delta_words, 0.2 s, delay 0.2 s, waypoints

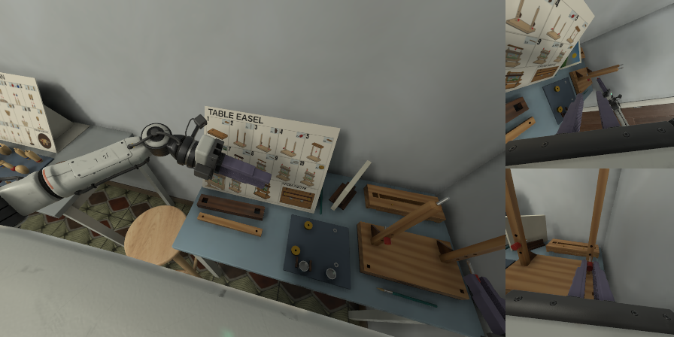R 537 529 61, 25 27 93, 97 0 -26, 14. L 25 393 263, 92 33 -20, 28 -93 -23, 30. Base. Head 14 53. Camera 1353, 0 80 61, 100 0 0

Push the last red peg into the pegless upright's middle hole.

R right 3 away 16 tipnear 1 close 14 L right 0 B500500500 E499500
